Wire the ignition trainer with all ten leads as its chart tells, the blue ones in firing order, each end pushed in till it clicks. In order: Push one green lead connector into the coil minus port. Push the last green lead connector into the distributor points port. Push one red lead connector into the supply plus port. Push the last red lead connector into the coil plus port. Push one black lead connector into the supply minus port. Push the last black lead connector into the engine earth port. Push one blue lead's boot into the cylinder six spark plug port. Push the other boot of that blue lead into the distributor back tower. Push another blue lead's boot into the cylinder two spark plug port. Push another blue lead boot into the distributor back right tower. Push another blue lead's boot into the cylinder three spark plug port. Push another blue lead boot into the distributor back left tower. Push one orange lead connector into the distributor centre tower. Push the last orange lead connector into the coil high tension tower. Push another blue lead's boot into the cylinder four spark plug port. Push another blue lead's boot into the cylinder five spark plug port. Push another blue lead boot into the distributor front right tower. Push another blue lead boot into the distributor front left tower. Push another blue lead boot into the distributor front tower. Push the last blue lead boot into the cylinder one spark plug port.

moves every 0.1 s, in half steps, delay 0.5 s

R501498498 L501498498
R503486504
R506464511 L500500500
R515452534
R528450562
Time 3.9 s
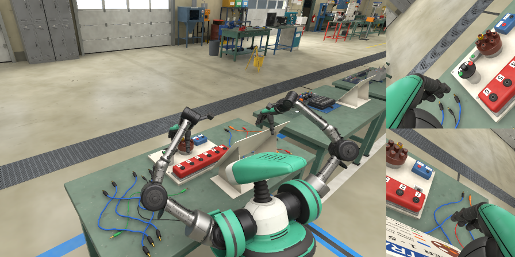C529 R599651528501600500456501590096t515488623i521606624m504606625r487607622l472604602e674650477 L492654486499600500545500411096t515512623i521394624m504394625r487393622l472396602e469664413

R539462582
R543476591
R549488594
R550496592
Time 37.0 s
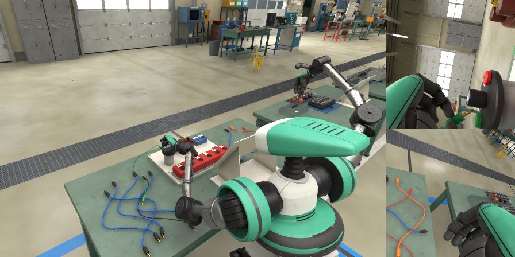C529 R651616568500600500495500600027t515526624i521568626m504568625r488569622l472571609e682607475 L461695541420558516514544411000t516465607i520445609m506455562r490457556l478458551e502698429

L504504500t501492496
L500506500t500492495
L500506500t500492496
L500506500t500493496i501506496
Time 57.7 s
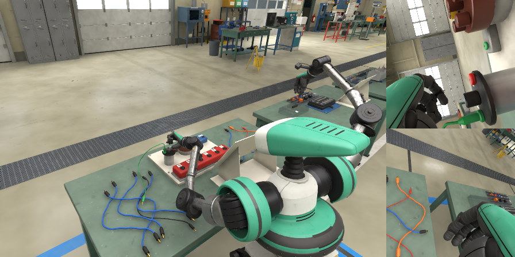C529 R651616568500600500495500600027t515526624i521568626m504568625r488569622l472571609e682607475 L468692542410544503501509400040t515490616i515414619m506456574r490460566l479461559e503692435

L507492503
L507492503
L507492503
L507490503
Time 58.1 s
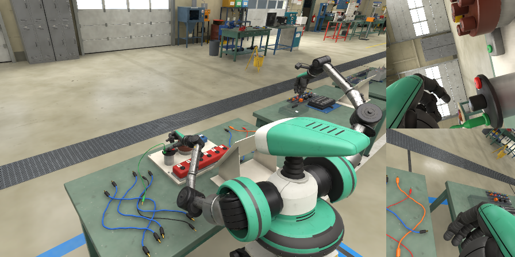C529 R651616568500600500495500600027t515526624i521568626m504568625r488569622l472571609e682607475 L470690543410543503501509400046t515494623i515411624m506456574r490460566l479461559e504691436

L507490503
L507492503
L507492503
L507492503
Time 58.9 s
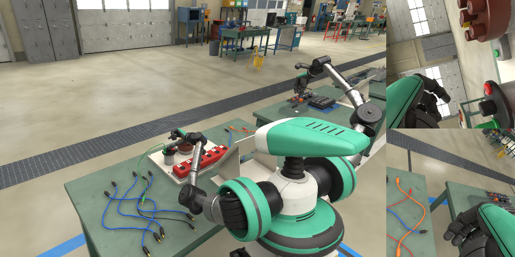C529 R651616568500600500495500600027t515526624i521568626m504568625r488569622l472571609e682607475 L473687544410543503501509400047t515496623i515411624m506456574r490460566l479461559e506690439

L505488504
L505490504
L505490504
L505490504
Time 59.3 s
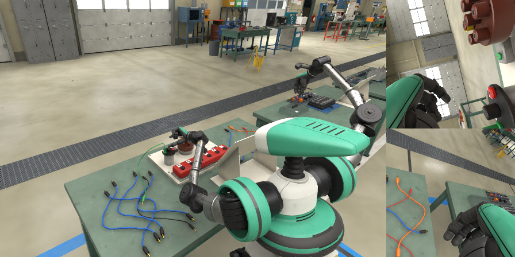C529 R651616568500600500495500600027t515526624i521568626m504568625r488569622l472571609e682607475 L474685545410543503501509400047t515496623i515411624m506456574r490460566l479461559e507689440

L503490504
L503488504
L505488504
L505490503
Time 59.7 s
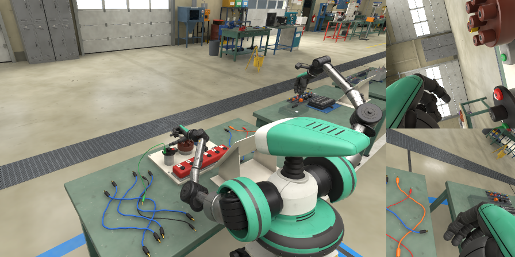C529 R651616568500600500495500600027t515526624i521568626m504568625r488569622l472571609e682607475 L475683546410543502501509400047t515496623i515411624m506456574r490460566l479461559e507688441

L505490503
L505490504
L505490504498500499500
L505488504
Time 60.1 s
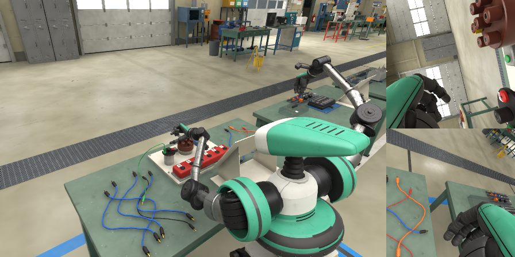C529 R651616568500600500495500600027t515526624i521568626m504568625r488569622l472571609e682607475 L476681547410543502502509400047t515496623i515411624m506456574r490460566l479461559e508686443

L505488504
L503490504
L503490504
L503490504
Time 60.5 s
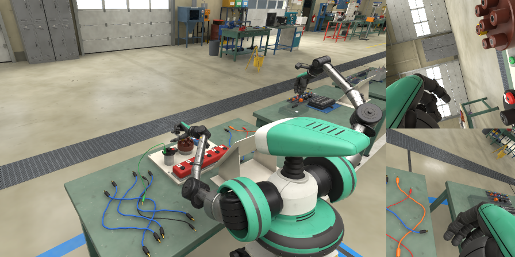C529 R651616568500600500495500600027t515526624i521568626m504568625r488569622l472571609e682607475 L477679548410543502502509400047t515496623i515411624m506456574r490460566l479461559e509685444

L505488504
L505488503
L504488502
L501488503
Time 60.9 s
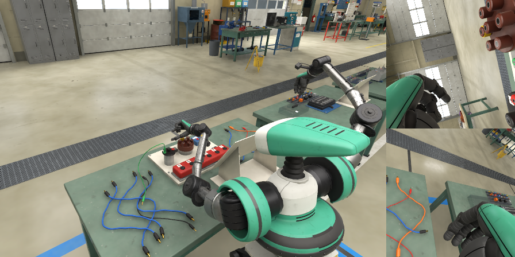C529 R651616568500600500495500600027t515526624i521568626m504568625r488569622l472571609e682607475 L478677549410544502502508400047t515496623i515411624m506456574r490460566l479461559e510683445

L503488504
L503488504
L503488504
L501490503
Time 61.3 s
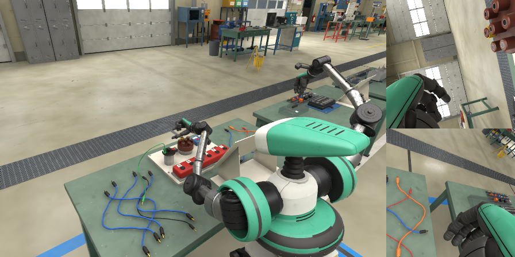C529 R651616568500600500495500600027t515526624i521568626m504568625r488569622l472571609e682607475 L479674550410544502502508400047t515496623i515411624m506456574r490460566l479461559e510681446

L504490502
L504488502
L503488504
L503488504
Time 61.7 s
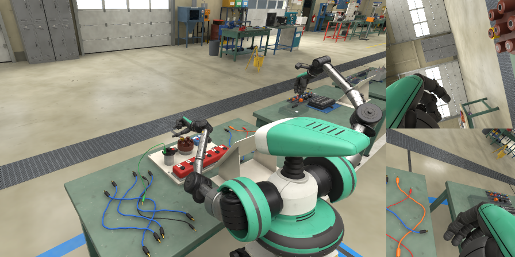C529 R651616568500600500495500600027t515526624i521568626m504568625r488569622l472571609e682607475 L479672551410544502502508400047t515496623i515411624m506456574r490460566l479461559e511680447

L503488504
L501488503
L502488501
L502488501
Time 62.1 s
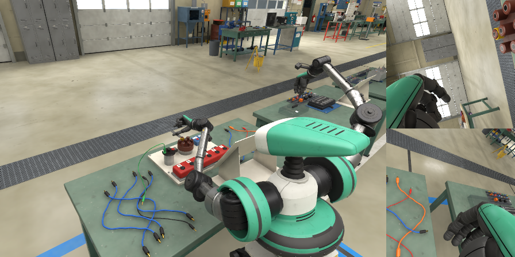C529 R651616568500600500495500600027t515526624i521568626m504568625r488569622l472571609e682607475 L480670551410544502502508400047t515496623i515411624m506456574r490460566l479461559e512678448

L503488504
L503488504
L502492501
hold
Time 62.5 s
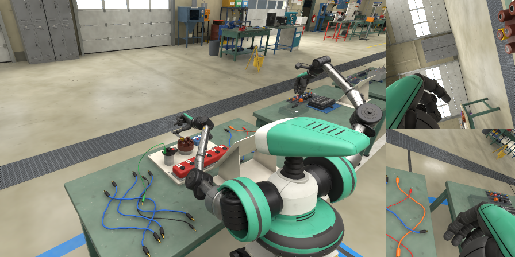C529 R651616568500600500495500600027t515526624i521568626m504568625r488569622l472571609e682607475 L480667552410544502502508400047t515496623i515411624m506456574r490460566l479461559e512677449

hold
L504496495500502487500i500498501
L510494494500502471500t500507501i500493501
L513492491501500465500t500512501i500488501
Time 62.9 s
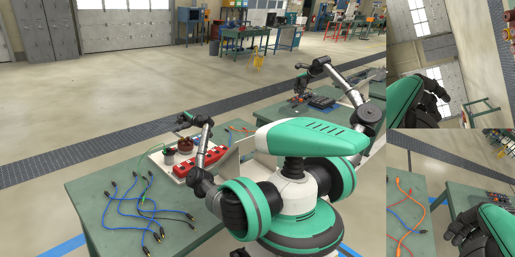C529 R651616568500600500495500600027t515526624i521568626m504568625r488569622l472571609e682607475 L481665553410544502502508400047t515496623i515411624m506456574r490460566l479461559e513675450

L513492491498500466500t500514500i500488500
L511490492498500466500t500510499i501491498
L511492492499500464500e491474505
L511492492499500464500e484474501
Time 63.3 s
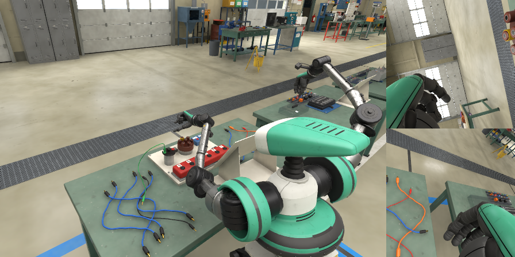C529 R651616568500600500495500600027t515526624i521568626m504568625r488569622l472571609e682607475 L481665552413550502502508400048t515496623i515410625m506456574r490460566l479461559e513674450

L509492491498500466500i500499500e490476502
L509494491498500466500
L511492492501500465500
L509494491501500465500
